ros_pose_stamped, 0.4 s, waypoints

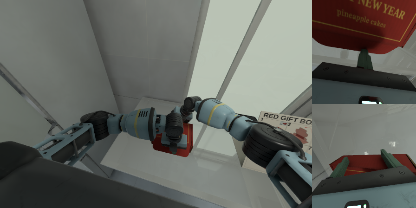R 593 5 47, 8 34 -94, 4 -94 -34, 95. L 384 -10 63, -1 -12 -99, 2 -99 12, 0. Base. Head 14 40. Camera 117 21 595, 74 19 -65, 24 -97 0
right_pose: {position: {x: 0.5925, y: 0.0053, z: 0.0474}, orientation: {x: -0.984, y: -0.013, z: -0.042, w: 0.174}}
right_gripper: {position: 0.0954}
left_pose: {position: {x: 0.3843, y: -0.0097, z: 0.0626}, orientation: {x: 0.998, y: 0.008, z: -0.004, w: 0.060}}
left_gripper: {position: 0.0000}
base: {forward: 0.0000, left: 0.0000, turn_left: 0.000}
head: {pan: 0.245, tilt: 0.705}

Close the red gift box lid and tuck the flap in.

right_pose: {position: {x: 0.5912, y: 0.0058, z: 0.0470}, orientation: {x: -0.984, y: -0.014, z: -0.040, w: 0.174}}
left_pose: {position: {x: 0.3844, y: -0.0096, z: 0.0314}, orientation: {x: 0.999, y: 0.008, z: 0.000, w: 0.035}}
base: {forward: 0.0000, left: -0.0002, turn_left: 0.000}
head: {pan: 0.247, tilt: 0.705}
